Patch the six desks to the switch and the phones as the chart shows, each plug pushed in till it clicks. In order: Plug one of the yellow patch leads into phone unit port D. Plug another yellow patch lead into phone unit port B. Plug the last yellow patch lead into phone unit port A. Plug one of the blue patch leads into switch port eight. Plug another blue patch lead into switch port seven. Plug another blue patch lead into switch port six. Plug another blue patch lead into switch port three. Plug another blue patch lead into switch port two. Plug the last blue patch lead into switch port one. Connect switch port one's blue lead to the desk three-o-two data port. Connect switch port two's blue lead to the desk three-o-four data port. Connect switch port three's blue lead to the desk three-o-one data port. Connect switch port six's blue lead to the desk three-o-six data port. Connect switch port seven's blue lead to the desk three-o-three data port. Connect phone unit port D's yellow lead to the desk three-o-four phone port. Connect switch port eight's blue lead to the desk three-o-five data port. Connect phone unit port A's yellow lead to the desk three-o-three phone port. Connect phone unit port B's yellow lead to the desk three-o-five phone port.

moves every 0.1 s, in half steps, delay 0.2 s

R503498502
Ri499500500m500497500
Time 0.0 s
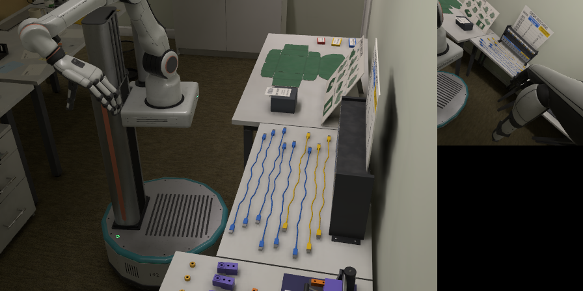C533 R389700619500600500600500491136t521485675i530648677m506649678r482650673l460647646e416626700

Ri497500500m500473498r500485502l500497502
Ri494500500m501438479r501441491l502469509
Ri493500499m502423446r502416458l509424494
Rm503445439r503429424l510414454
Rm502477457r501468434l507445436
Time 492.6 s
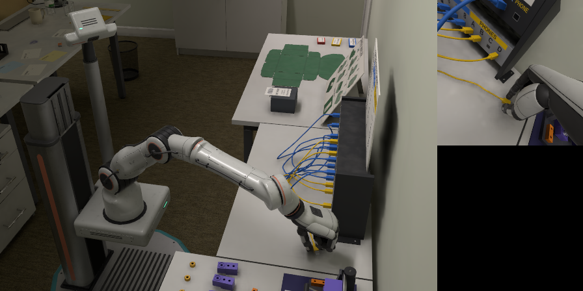C533 R568781530502600505600498507003t522548677i523584679m509562605r486557594l470556585e453717583

Rt500506498i501494498m500500499r500500499l500500499
Rt501513495i502488495m500500495r500500496l500500496
Rt502518493i503483493l501500496
Rm500500495r500500496l501501496
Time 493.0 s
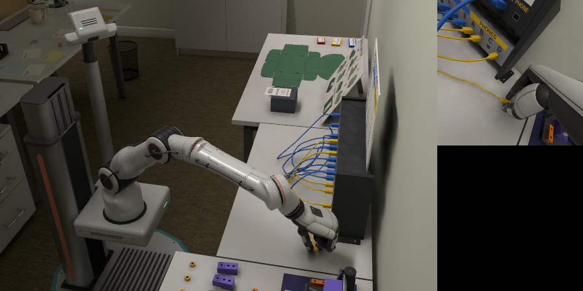C533 R568781530502600505600498507000t522550677i523581678m509562605r486557593l470556584e453717583

Rm500500496r500500496l501501496
Rt501517495m500500496r500500496
Rm500500496r500501496l500501497
R499498502m500500496r500501496l500501497
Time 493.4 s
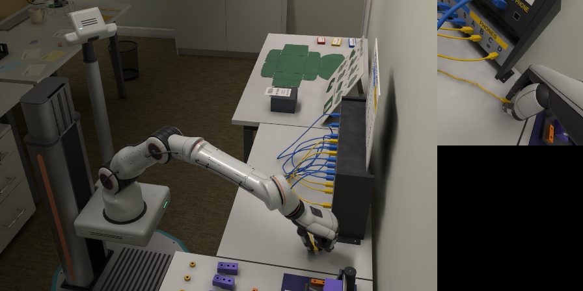C533 R568781530502600505600498507000t522551676i523580678m509562598r486557587l470557578e453717583

R497488501m500500496r500501496l500501497
R494476501m500500496r499501496l500501497
R482462503m500500496
R464456508500498500500
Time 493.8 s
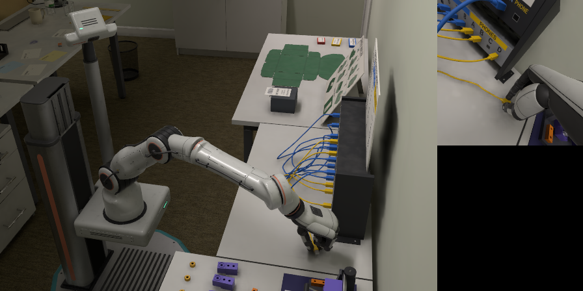C533 R568780530502600505600498507000t521551676i523580678m509563593r486558583l470558575e453717583

R432460514500496500500m500501497r500502499l500501499
R408472518500496500500
R398494518501496498500
R406518518502496501500t502518495r499502499
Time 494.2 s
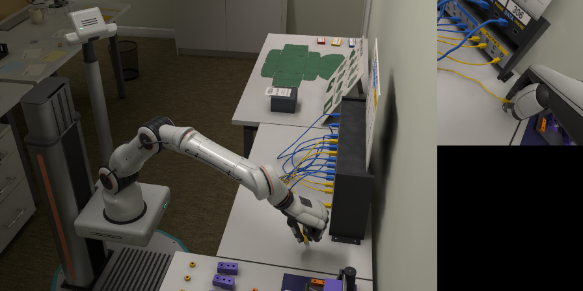C533 R557772532502600505600497508000t521551676i523580678m510563590r486559580l469559573e446710587

R436534511
R465538506501498503500
R486532503
R495522504
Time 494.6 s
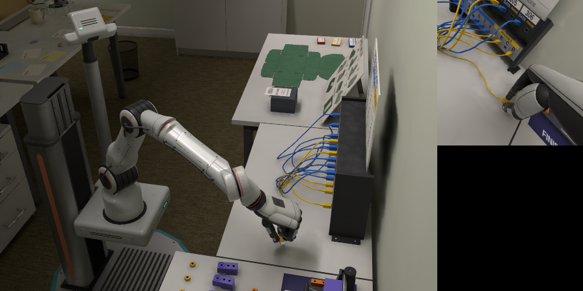C533 R541776535503600505599496510000t521551677i523580678m510564589r485561580l469560572e432699594

R499510502
hold
R497498501
hold
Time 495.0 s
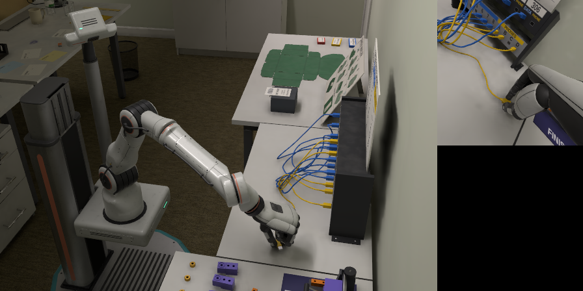C533 R540780536502600505599497511000t521551677i523580678m510564589r485561580l469560572e432699594

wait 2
Rt501509497i501492497
Rt500499500i500499500
Ri500501500
Rt500499500i500502500
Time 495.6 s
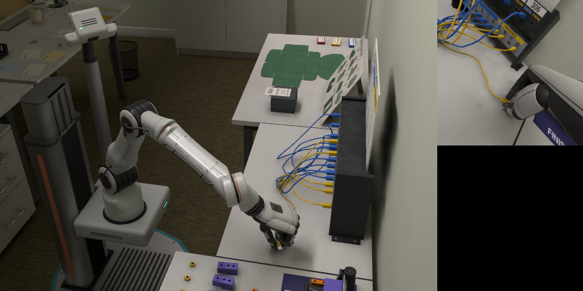C533 R540780536502600505599497511000t521551677i523580678m510564589r485561580l469560572e432699594

Rt500499500i500502500
Rt500498500i499503500
Rt500494500i499506500m500499506r500497504l501497503
Rt500495500i499506500r501495505l500498504
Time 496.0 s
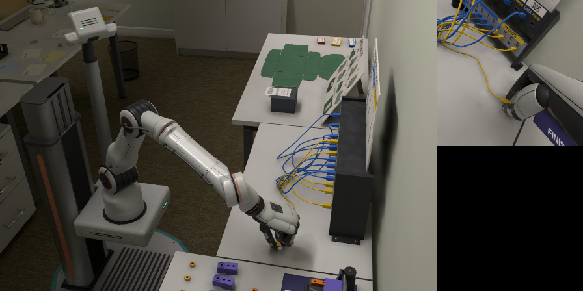C533 R540780536502600505599497511004t521548677i523583678m510564589r485561580l469560572e432699594

Rt500497500m499499511r500498508l501497508
Rr500499505l501500505
Rm499501506r500500504l501500503
Rm500500503r500500503l500500502
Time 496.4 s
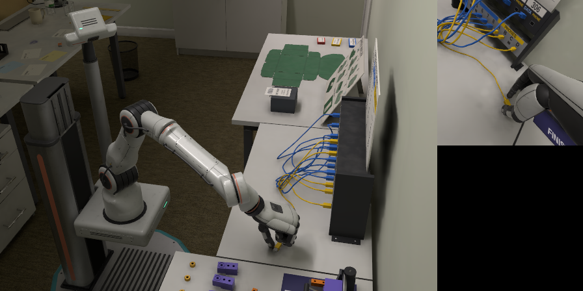C533 R540780536502600505599497511011t521543677i522589678m509562596r486557585l469557577e432699594

Rm500500503r500500503l500500502
Rm500500503r500500503l500500502
Rm500500503r500500503l501500502
R499490502r500500503
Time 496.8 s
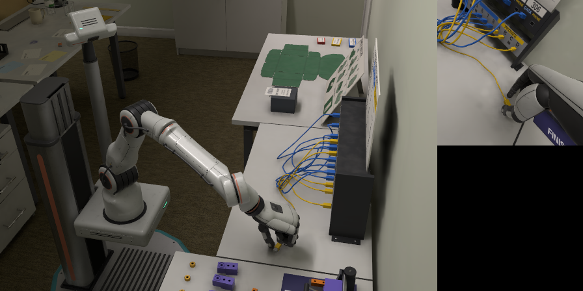C533 R540780536502600505599497511012t521543677i522590678m509562602r486557590l469556581e432699593

R499474502i500499500m499500501l501499502
R500466504494504501500t500495500i500505500
R500470507483510504500t500490500i500510500
R502478511477516507500i500510500
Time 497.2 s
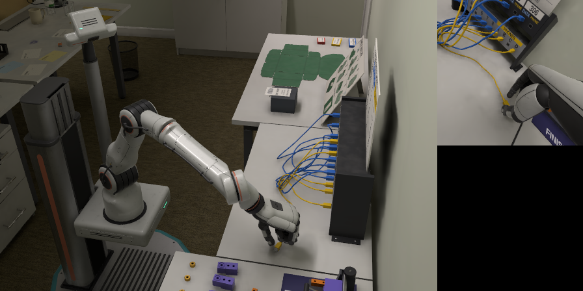C533 R540777536502600505599497510012t521543677i522590678m509562605r486557594l470556584e432699594

R504482512471520508500
R506484513470520507500
R505484515469520508500
R503486514469520508500
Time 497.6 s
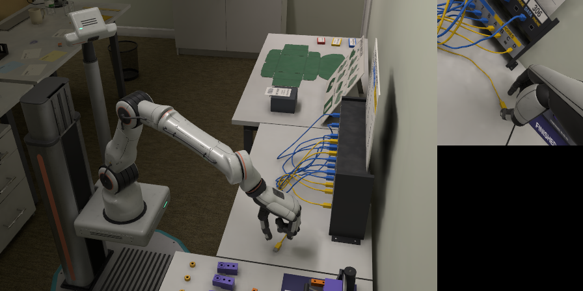C533 R540773537497599488600503498026t521534677i522600678m508562605r486557594l470556584e429695601

R505488515470520507500
R506490513470520507500
R506496513469520508500
R507500511469520508500
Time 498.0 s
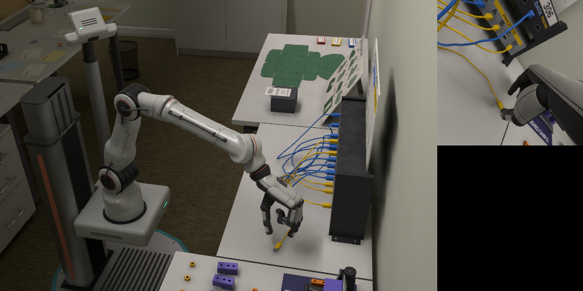C533 R541770538488594468598506481026t521533677i522600678m508562605r486557594l470556584e426692609

R507506511469520508500
R505508510470520510500i499500500m501500500
R505510510470520510500
R506510509469520508500
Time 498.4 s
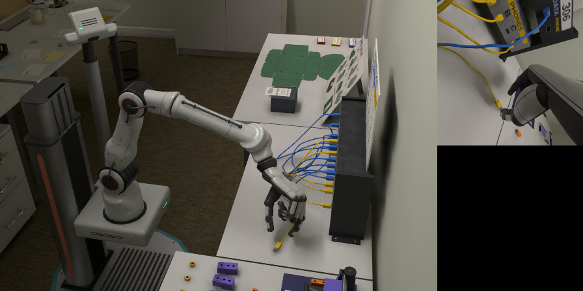C533 R542770540476584451593506465027t521533677i522600678m508562605r486557594l470556584e429692613

R506510509467520510500
R505508508473518509500
R504506505480512506500
R501502503488508504500
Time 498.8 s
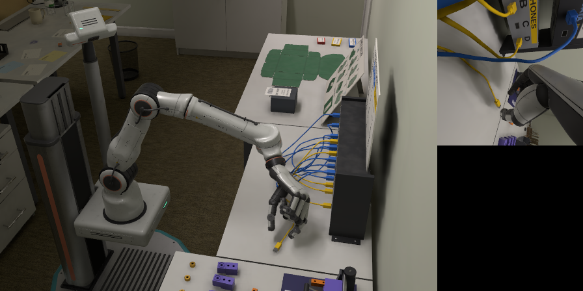C533 R543772541464570439587502450027t521533677i522600678m509562605r486557594l470556584e437695616

R499500502493504503500
hold
hold
hold
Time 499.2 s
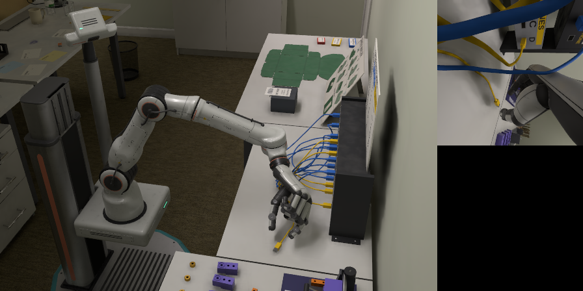C533 R543772541459565436584500446027t521533677i522600678m509562605r486557594l470556584e442698617

hold
hold
R498500499
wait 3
R494504494t501507500i500494500
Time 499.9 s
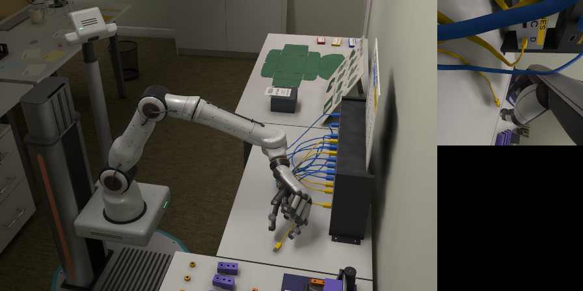C533 R543772541459564436584500446027t521533677i522600678m509562605r486557594l470556584e442698616

R490510489i500489500
R490514486500498500500i500494500
R491514487t500506500i500494500
R494516491t500504499i500497499r500500499
R494518494t500509498i501491498m500500497r500501497l500500498
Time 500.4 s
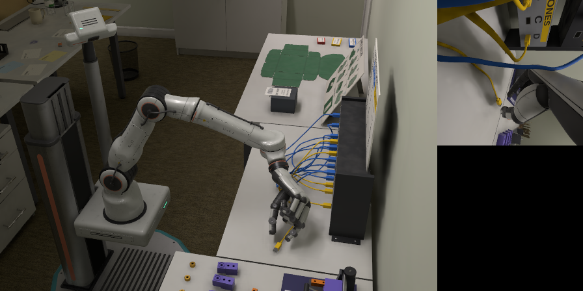C533 R542775539459564435584500446016t522539677i522592678m509562605r486557594l470556584e442698616

R496518495t500502499i500498499m499500500r500501500l501500500
R498518496t500506499i501494499m500500498r500500499l500500499
R498518499t499497501i499503501m500500502r500500502l500500501
R497516501t500502500i500498500m500499500r500500499l500500499
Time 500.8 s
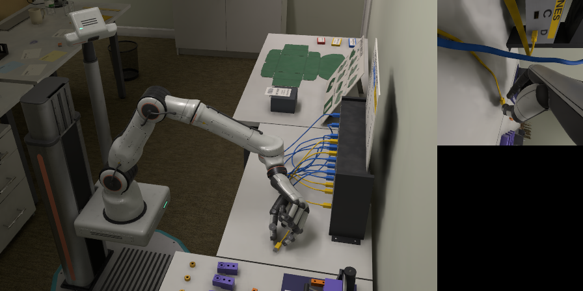C533 R541778537459564435585500447006t522547676i522586677m509562603r486557592l470556583e442698615

R497510501t500496501i499504501m500500502r500500501l500500501
hold
Rt500497501i499504501
Rt500497501
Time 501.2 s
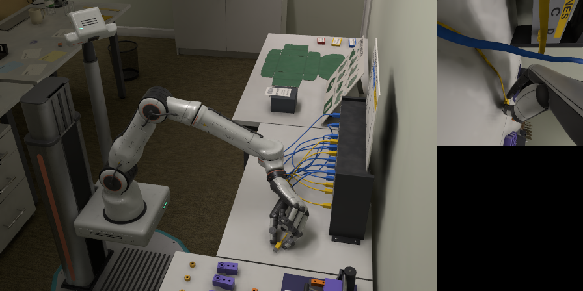C533 R541782537459564435585500447006t521546676i522586677m509562605r486557593l470556584e443699615

hold
R498502499t501498500i499504501
R498500499t501504500i500500501
Rt501507500i500496501
Ri501495500
Rt500506500i501493500
Rt500506499i501491499
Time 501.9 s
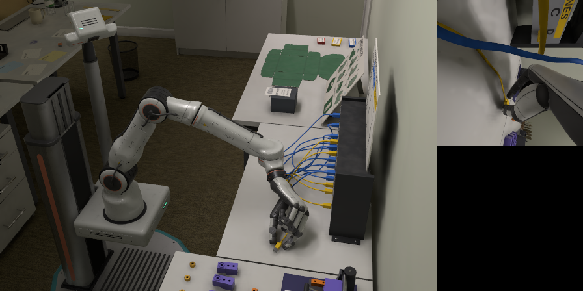C533 R541781537459564435585500447007t521546677i522587679m509562605r486557594l469556585e443699615

hold
R496502500i501493498
Rt501511496i502486495m500500496r500500497l501500497
Rt502519494i504479492m500499495r500500496l501501496
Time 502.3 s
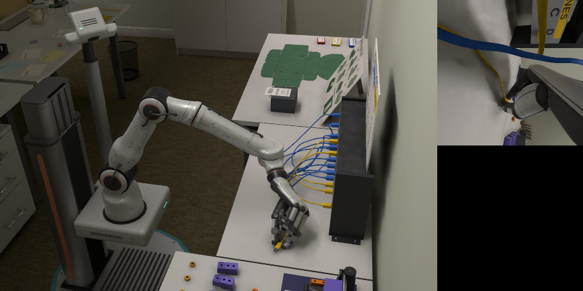C533 R541781537460564435585500447000t521551677i522583680m509562605r486557594l469556585e443699615

Rt502520493i504478492r500500496
Rt502520493i504478492m500500495r500500496l501501496
Rm500500495r500500496
Rr500501496l501501497
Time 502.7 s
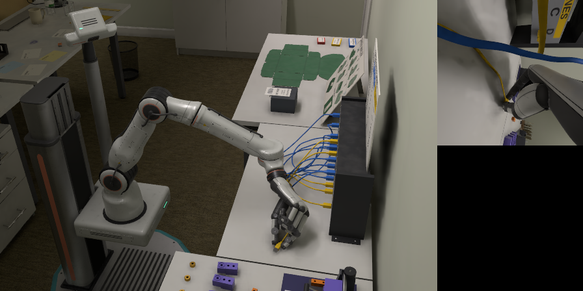C533 R541781537460564435585499447000t521552676i523582679m509561601r486557590l470556581e443699615

Rm500500496r500501496l500501497
Rm500500496r500501496l500501497
R497500501
R497488501m500500496r499501497l500501497
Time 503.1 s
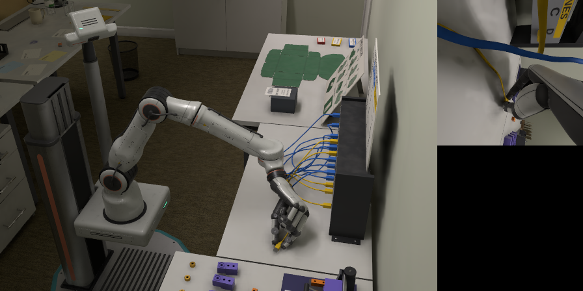C533 R541781537460564435585499447000t521553676i523582679m509562596r486558585l470558577e443699615

R494476501502498501500
R482460510503490499500t502516495i502481493m500501497r499501497l500501498
R467456519507482497500t502510497i502487496m500502498r500502498l500501498
R451460526512474496500i502488496m500502498
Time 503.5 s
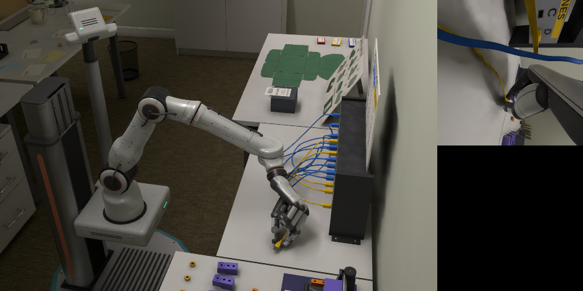C533 R541779537460564435585500447000t521553676i523582679m509562591r486559581l469559573e442698615

R439470532515468495500t502512496i502486495r500502499
R435474535515464495500t501515496i502484495
R439474537514464497500t502517495i503483494
R443472535514464497500t502519494i503481493l500500501
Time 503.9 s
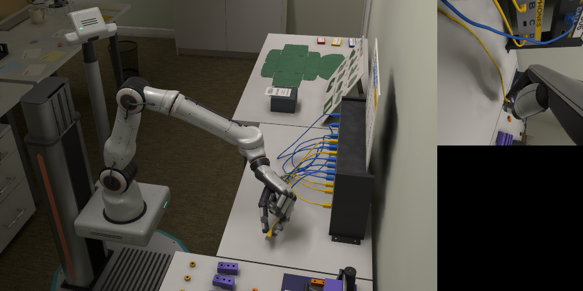C533 R532772543473569433593501464000t522552677i523582679m509564589r486560579l469560572e422690619

R450472534515466498500t503520493i504478492
R462472533513468499500
R474474531512470500500i504479492
R483474527509472501500
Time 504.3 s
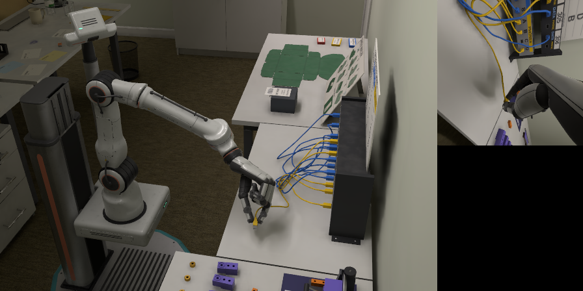C533 R521766551493576435600501491000t521552677i522581679m509564589r486561579l468560572e398687625

R490470527509472501500
R495470530509472501500
R501468532508468503500
R508464536508464503500
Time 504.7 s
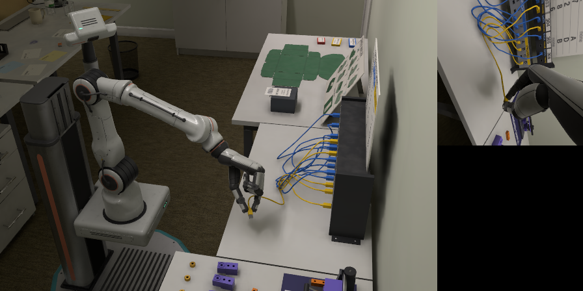C533 R518761558508579439599501514000t522552677i524581679m509564589r486561579l468560572e388687630

R512460536508462503500
R514458537508462503500
R514458537508462503500
R515458540508460503500
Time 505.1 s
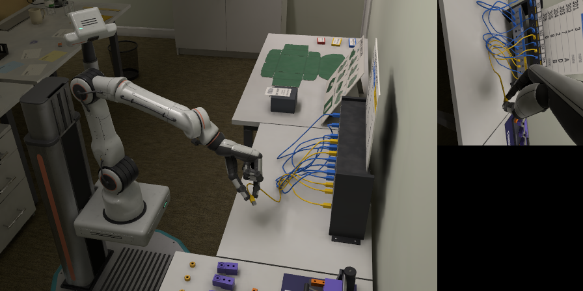C533 R519753566521581446592502539000t522552677i524581679m509564589r486561579l468560572e386688631

R516460538508462503500
R517460537507462504500
R521462534506462502500
R527466532504460498500
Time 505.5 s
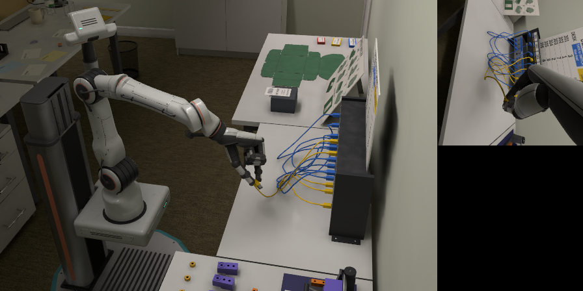C533 R523745575534584457578502563000t522552677i524581679m509564589r486561579l468560572e390687630

R538472526502462494500
R552478519499464490500
R565486513495466485500
R573494504494468480500
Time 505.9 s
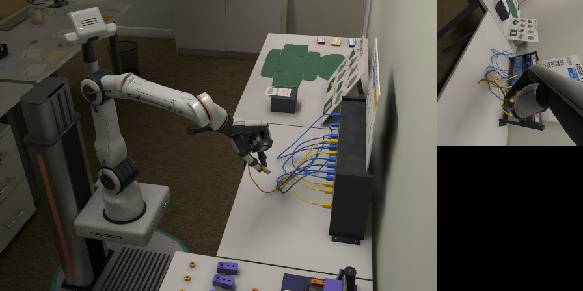C533 R529737582545584469557500582000t522552677i524581679m509564589r486561579l468560572e397687626

R579502498492470476500
R584506491491474473500
R571506493492480476500
R551504494494486480500
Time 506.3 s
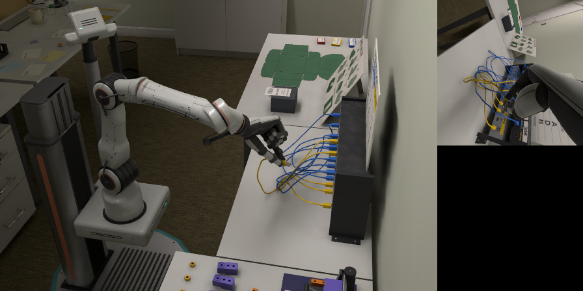C533 R546735584562575478535499594000t522552677i524581679m509564589r486561579l468560572e410687619

R527500498496492488500
R508500498
Rt503515495i502483494l501500500
Rt503509497i501489496
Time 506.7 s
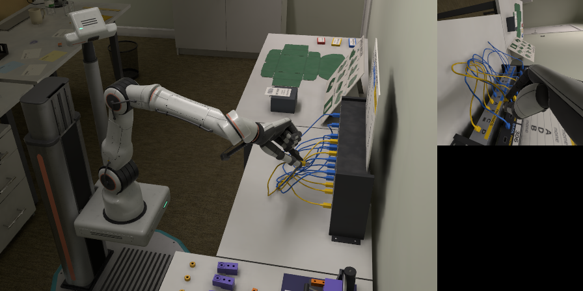C533 R559736583574565482524500597000t522552677i524581679m509564589r486561579l468560572e418689614

R500498500501500498500i500490497
R511498498t502510497
R528498494504500498500
R551498487507502497500
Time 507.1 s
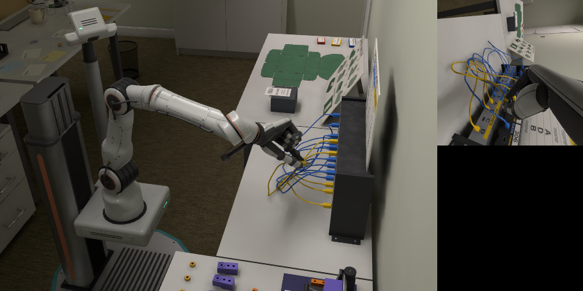C533 R559736583574565482524500597000t523551677i523581679m509564589r486561579l469560572e418689614

R568496482509502496500t501511497
R562496485508502495500
R544496487505502496500t501513496i502487495
R520494494503500495500t502515496i503484495
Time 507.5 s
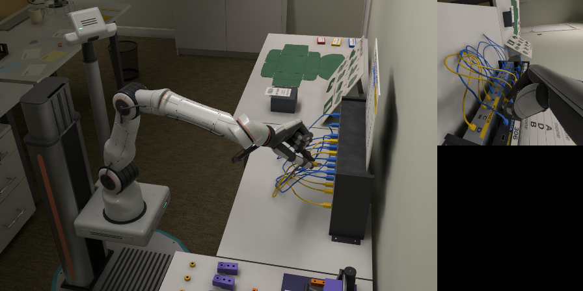C533 R569736581575565485524495597000t523551677i522582679m510564589r486561579l469560572e427693609

R507496497i502485495
Rt501513496i502488496
Rt501510497i501490497
hold
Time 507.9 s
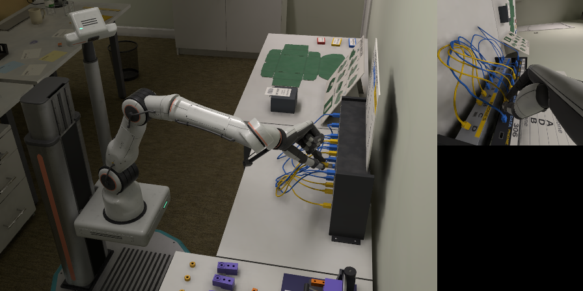C533 R576736579576564486524492597000t523552677i523582679m510564589r486561579l469560572e433695606

R500498500497500501500
R503500499493500503500
R508500498493500503500
R511498498496500502500
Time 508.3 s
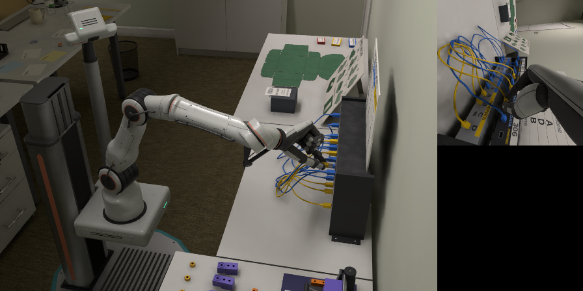C533 R576736579576563486524492597000t522552677i522582679m510564589r486561579l469560572e433695606

R508498498
R506496499
R506498499
R506498499
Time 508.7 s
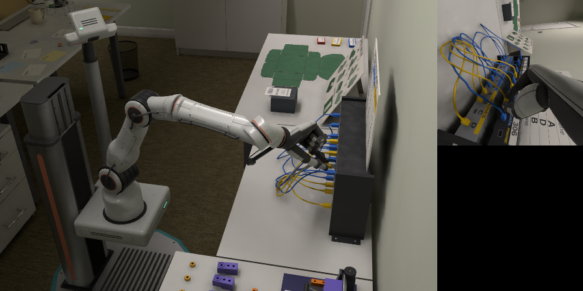C533 R578736578575564484524496597000t522552677i522582679m510564589r486561579l469560572e435696605

R503498499498500499500t500510497i502488496
Rt500512496i502486495
R501498498t501514495i503484494
Rt501517495i503483494
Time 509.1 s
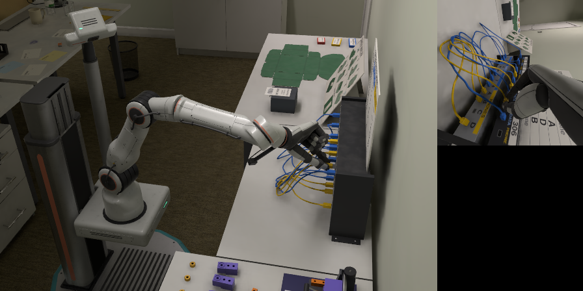C533 R579736578575564484524496597000t523552677i522582679m510564589r486561579l469560572e436697605

Rt501519494i503481494
Rt501521493i503479493
R504500498
R507500497
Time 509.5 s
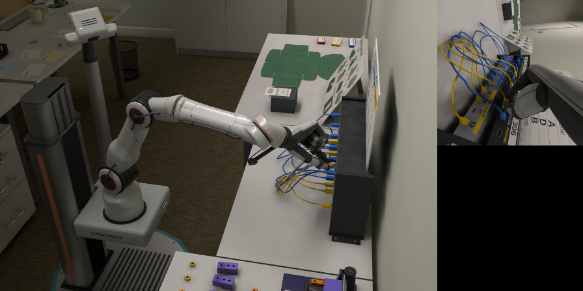C533 R579736578575564484524496597000t522552677i523582679m510564589r486561579l469560572e436697605

R508500498i504479492
R507500497
hold
hold
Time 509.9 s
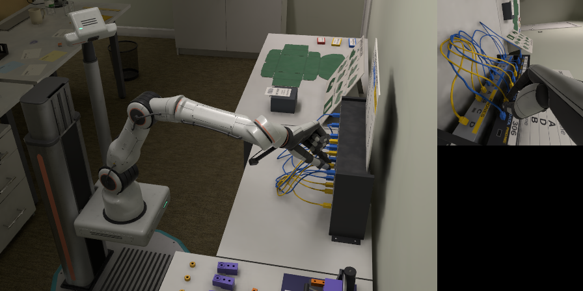C533 R580736578575564484524496597000t522552677i523581679m510564589r486561579l469560572e437697604

R506502499
R507502497
R507502497
hold
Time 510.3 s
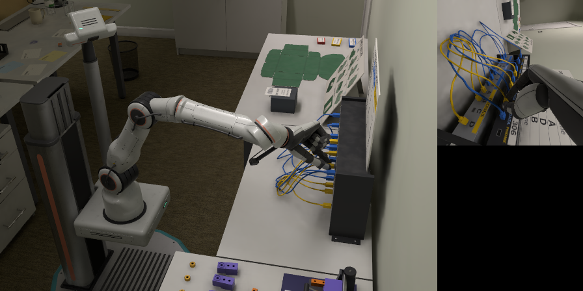C533 R580736578575564484524496597000t523552677i524581679m510564589r486561579l469560572e437698604

hold
R504502498
Rt501515495i502484494
Rt500505498i500495498
Rt500499500i500501500
Rt500499500i500501500
R501500498t500498500i500501500
Rt500498500i500502500
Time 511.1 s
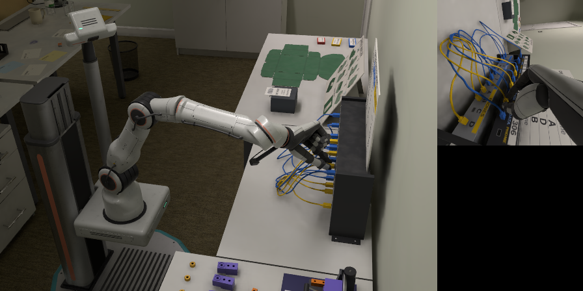C533 R581736578575564484524496597001t523551676i523582679m510564589r486561579l469560572e437698604

Rt500495500i500505500m500499502r500499502l500499502
Rt499494500i499505499m500500503l501497506
Rt498493501i498505500m500498510r500497508l500498504
Rt498492501i498505500m500499506r500498506l501498507
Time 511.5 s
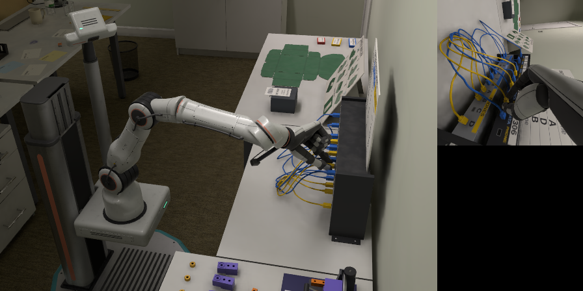C533 R581736578575564483524496597002t523550676i523584678m510564589r486561580l469560573e438698604

R497498501i498506501m499499510l500500504
R491500504497500501500t498491501i498506501m499500508r500500503l500500504
R483504504t499497502i499504502m499500508r500499507l501499505
R478506505494498501500t500501501i500500501
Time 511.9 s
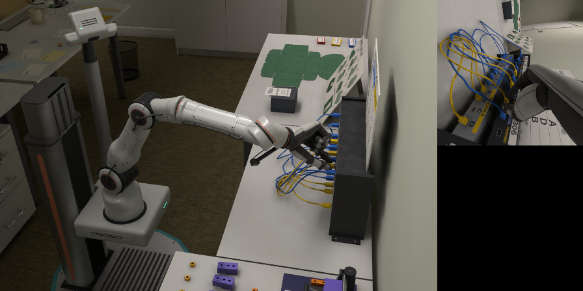C533 R581736578575564484524496597003t522549675i522584677m509562598r486558587l469557580e437698604

R479504503i500496500
R486500503t500506500i501493500
R494498501t500505500
Rt500504500i501495500
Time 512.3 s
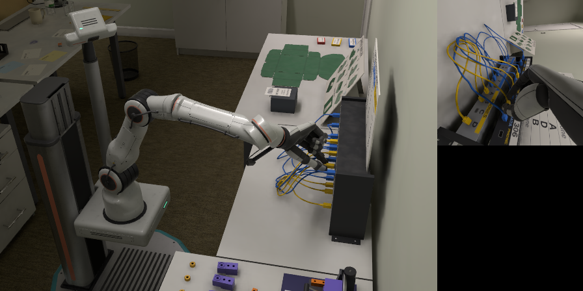C533 R577737579575564482524500597005t521548677i522586678m509562606r486557594l470556585e434696606

Rt500505500i501494500
Rt500504500i501494500
Rt500505500i500497500
Rt500508498i501490497m500500499r500500499l500500499
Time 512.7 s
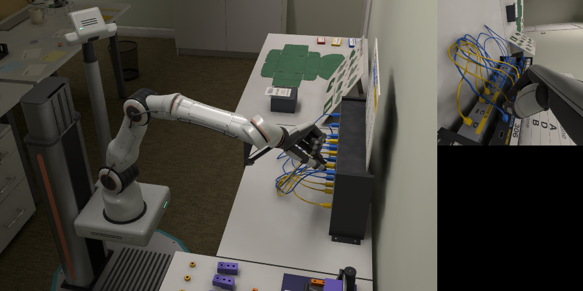C533 R577737579575564482524500597000t521553677i523580679m508562606r486557594l470556585e434696606

Rt501516495i502482494m500499495r500500496l501500496
R500498500t502523492i504476491
R500496500t502522492m500500495r500500496l501501496
R503496499i504477491m501500495r500500496l501501496
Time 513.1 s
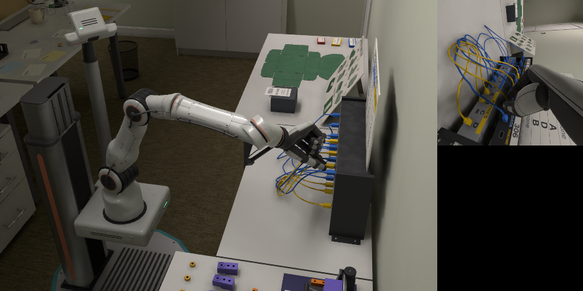C533 R577737579574564482524500597000t521555677i523577679m509562603r486557591l470556583e434696606

R506496499r500500496
R509496496m500500496r500501496l500501497
R513496494498500499500m500500496r500501496l500501497
R516498494
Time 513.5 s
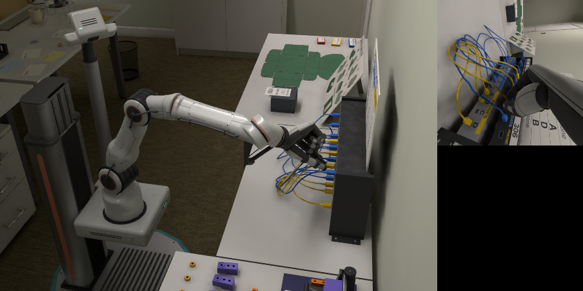C533 R577737579574565482523500597000t522555677i523577679m509562597r486557586l470557578e434696606

R519500493m500500496r499501496l500501497
R519502493
Rm500501497r499501497l500501497
Rm500502498r500502498l500501498
